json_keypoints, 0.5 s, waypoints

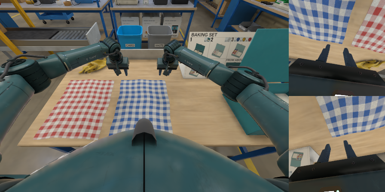R 646 -128 99, 32 0 -95, 1 100 1, 43. L 627 137 114, 28 -2 -96, 3 100 -2, 44. Base. Head 0 52. Camera 105 0 546, 62 0 -78, 0 -100 0
{"right": {"points": [608.0, -127.8, 213.1, 645.9, -159.3, 99.2, 646.8, -96.1, 99.6]}, "left": {"points": [592.7, 140.1, 228.8, 627.8, 168.9, 113.3, 625.8, 105.4, 114.3]}, "base": [0.0, 0.0, 0.000], "head": [-0.001, 0.899]}

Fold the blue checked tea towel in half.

{"right": {"points": [632.7, -126.2, 163.8, 672.1, -157.7, 50.4, 672.9, -94.4, 50.8]}, "left": {"points": [632.3, 139.4, 163.9, 670.7, 169.4, 49.7, 670.7, 105.9, 50.6]}, "base": [0.1, -0.1, 0.000], "head": [-0.004, 0.899]}
